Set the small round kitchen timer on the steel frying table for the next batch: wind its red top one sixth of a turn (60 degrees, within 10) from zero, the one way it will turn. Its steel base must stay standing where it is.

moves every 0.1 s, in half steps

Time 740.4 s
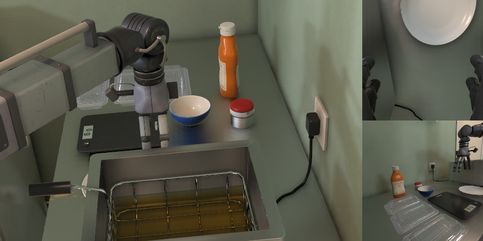C533 R476679510500600500493500600126t518426647i518574647m482574647r482426647e461617490

hold
R506500509500498500500t500506500i500494500m500494500r500506500
R518500525500494500500t500512500i500489500m500489500r500511500
R533500546500488500500t500511500i500489500m500489500r500511500
R545500564500482500500t500509499i500491499m500491499r500509499
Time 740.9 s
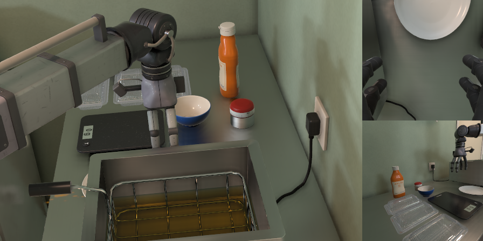C533 R481679516500600500487500599108t518438647i518562647m482562647r482438647e464617495

R552500575500478500500t500501501i500494501m500494501r500506501
R555500580500478500500t500515503i500474502m500474502r500526502
R557500581500478500500t500498500i500499500m500499500r500501500
R560500583500478500500t500499498
R558500583502478500500
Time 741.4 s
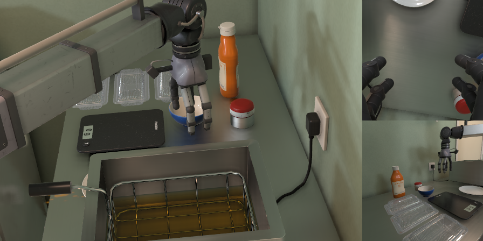C533 R494679535500600499469500595095t518442648i518553648m482553648r482447648e479617516

R555500582502478500500t500500499
R558500583500478500500
R558500583500478500500
R557500581500478500500
R552500575502478500500
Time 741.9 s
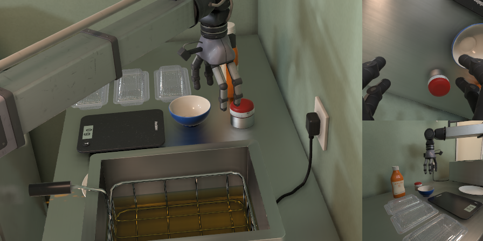C533 R509679557500600500450500587100t518442647i518557647m482557647r482442647e495617537

R545500564502482500500
R534500550500486500500
R521500530500492498500
hold
hold
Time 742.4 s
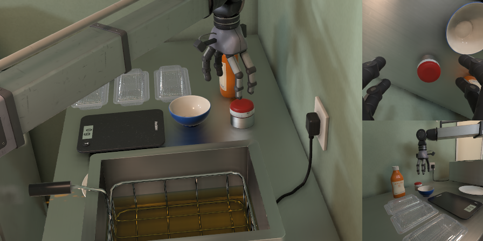C533 R517679568500600500441500581100t518442647i518558647m482558647r482442647e502617548

hold
hold
R517500523t500507500i500498500m500498500r500502500
R534500544500500502500t500508500i500492500m500492500r500508500
R543500554i500489500m500489500r500511500
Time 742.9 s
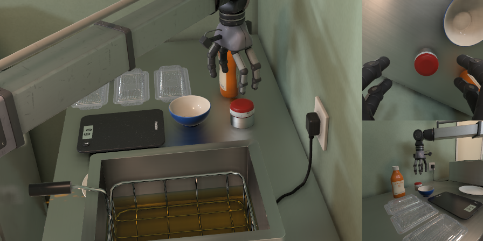C533 R522679574500600500441500581089t518448647i518553647m482553647r482447647e506617553

R540500549t500503500i500496500m500496500r500504500
R523500528t500505500i500496500m500496500r500504500
R508500508t500500501i500493500m500493500r500507500
Rt500513500i500474497m500474497r500526497
R500500500t500501500i500499500m500499500r500501500
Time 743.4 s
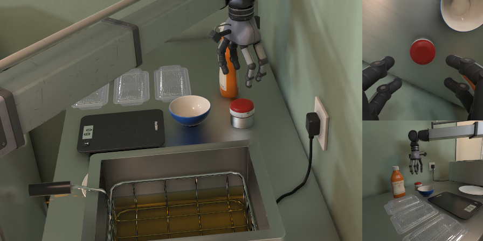C533 R526679579499600500441500581061t518457647i518535646m482535646r482465646e511617559

Rt500500499
R500508500e498508500
R500524500t500499500e500524498
R500540500e500538500
R500552500e500544500
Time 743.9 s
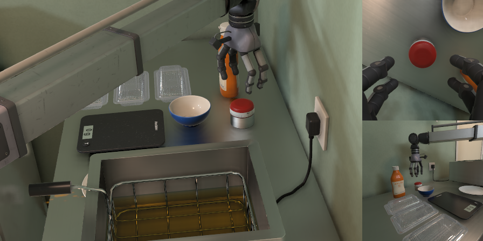C533 R526683579500600500441500581076t518454647i518545647m482545647r482455647e511622559

R500560500e500546500
R500558500e500546500
R500560500e500546500
R500558500e500546500
R500558500e500546500
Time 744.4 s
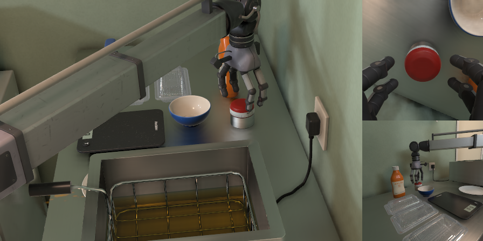C533 R526697579500600500441500581076t518454647i518546647m482546647r482454647e511635559

R500550500e500544500
R500534500e500534500
hold
hold
R500498500
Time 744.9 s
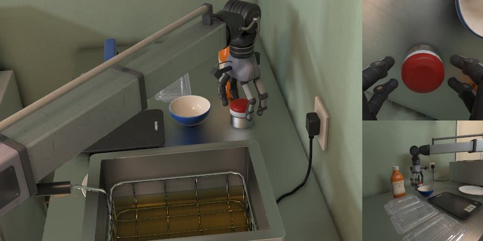C533 R526703579500600500441500581076t518454647i518546647m482546647r482454647e511641559

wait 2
Rt500504500i500496500m500496500r500504500
Rt500505500
Rt500505500i500495500m500495500r500505500
Rt500505500i500495500m500495500r500505500
Rt500505500i500495500m500495500r500505500
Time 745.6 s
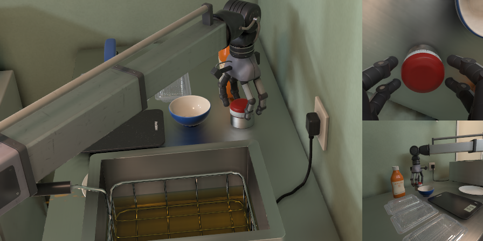C533 R526703579500600500441500581065t518460647i518541647m482541647r482459647e511641559

Rt500505500i500495500m500495500r500505500
Rt500505500i500495500m500495500r500505500
Rt500505500i500495500m500495500r500505500
Rt500505500i500495500m500495500r500505500
Rt500505500i500495500m500495500r500505500
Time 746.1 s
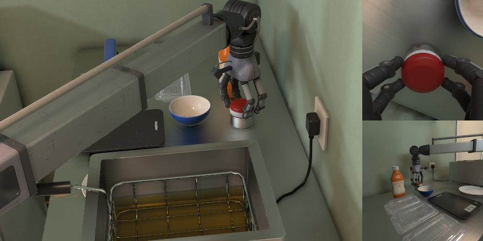C533 R526703579500600500441500581050t518467647i518534647m482533647r482467647e511641559

Rt500500499i500499500m500494500r500506500
Rt500501500i500499500m500499500r500501500
Rt500509498i500487497m500488497r500511497
Rt500519495i500475492m500476492r500524492
Rt500526492i500465487m500465487r500534487
Rm500467488
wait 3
R500504500
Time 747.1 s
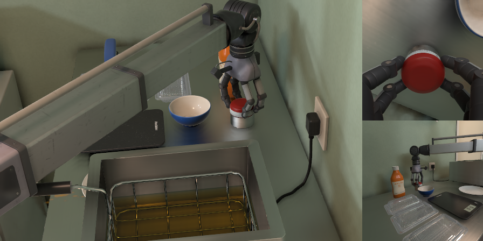C533 R526703579500600500441500581045t519470646i518531646m482530646r482470646e511641559

R500508500
hold
hold
hold
R500504500500510500500
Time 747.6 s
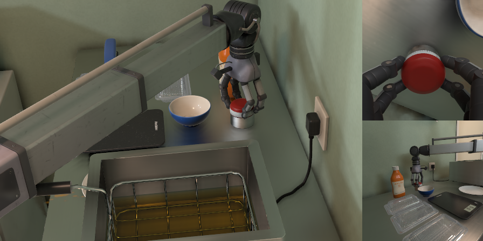C533 R526703579500600500441500581045t519470646i518531646m482531646r482471646e511642559

R500504500500522500500
R500504500500530500500
R500504500500536500500
R500504500500540500500
R500504500500540500500
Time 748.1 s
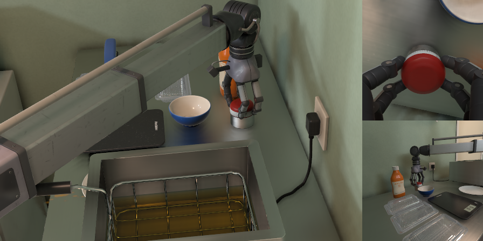C533 R526703579500600501465499594045t519470646i518531646m482531646r482471646e511642559

R500504500500542500500
R500504500500542500500
R500504500498542500500
R500504500498540500500
R500504500500540500500
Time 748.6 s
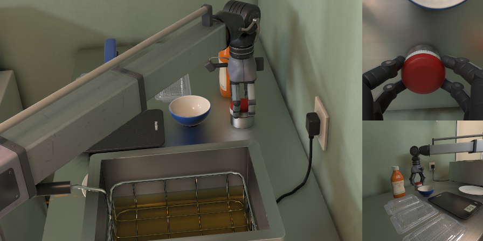C533 R526703579500600500497500600045t519470646i518531646m482531646r482471646e511642559

R500504500500542500500
R500504502500542500500
R500504502500540500500
R500504502500534500500
R500504502498528500500
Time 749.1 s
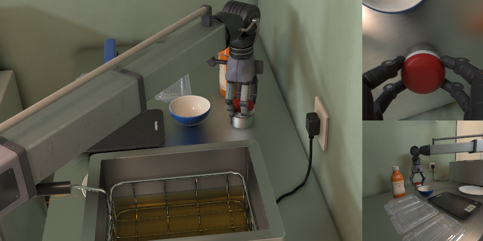C533 R526703579500600501535499594045t519470646i518531646m482531646r482471646e511642559

R500504502498518500500
hold
hold
R502504502
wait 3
Rt499520494i500471491m500471491r500528491
Rt500508498i500487497m500487497r500512497
Rt500499500i500500501m500500501r500500501
Rt500499500i500501500m500501500r500499500
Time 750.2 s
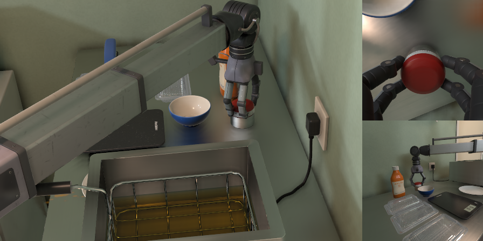C533 R526703579500600500542500591047t519470646i518532646m482531646r482470646e511642559

Rt500499500i500501500m500501500r500499500
R500500502t500499500i500502500m500502500r500499500
Rt500496500i500504500m500504500r500496500
Rt499489500i500510500m500511500r500489500
Rt499487500i500512500m500512500r500485500
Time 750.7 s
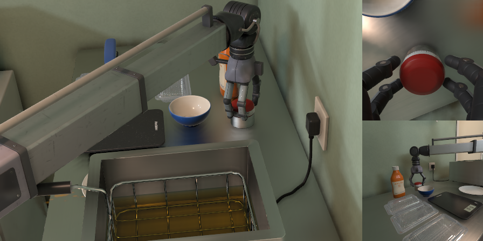C533 R526704579500600500542500591064t519460646i518540646m482539647r482461646e511642559

Rt499491500i500508500r500490500
hold
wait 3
R500498500
R500488500e500488500
R500472500e500472500
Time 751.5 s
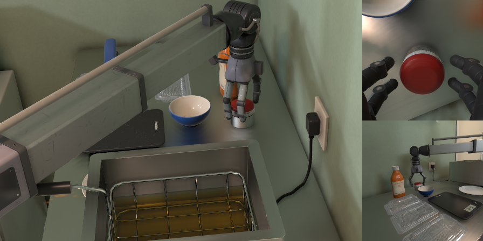C533 R526703579500600500542500591076t518454646i518545646m482546646r482454646e511641559

R500456500e500460500
R500444500e500454500
R500442500e500454498
R500442500e500456498
R500440500e500454498
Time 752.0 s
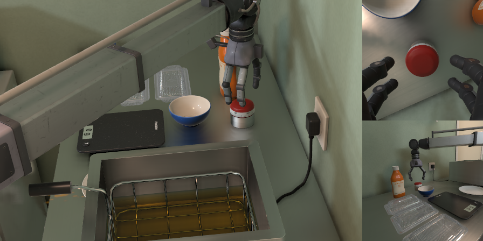C533 R526691579500600500542500591076t518454646i518545646m482546646r482454646e511630559

R500442500e500456498
R500444500e500454498
R500454500e500454500
R500472500e500472500
hold
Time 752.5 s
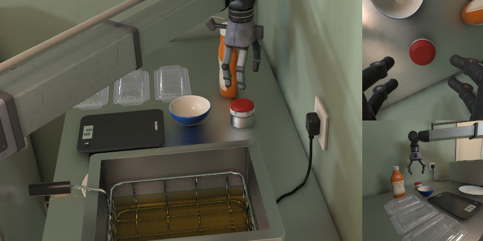C533 R526680579500600500542500591076t518454646i518545646m482546646r482454646e511618559

hold
hold
hold
hold
hold
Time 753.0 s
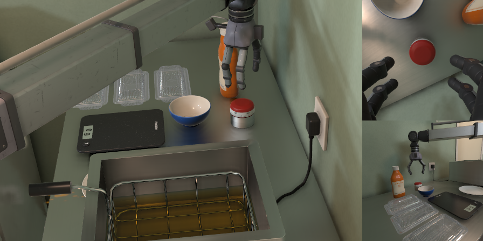C533 R526680579500600500542500591076t518454646i518545646m482546646r482454646e511619559

hold
hold
hold
hold
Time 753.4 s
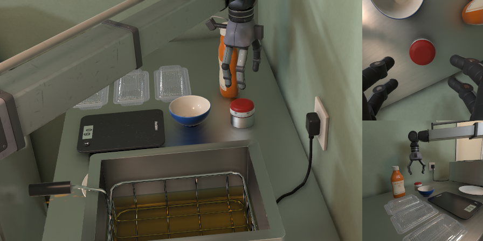C533 R526680579500600500542500591076t518454646i518545646m482546646r482454646e511619559

hold
hold
hold
hold
hold
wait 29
done
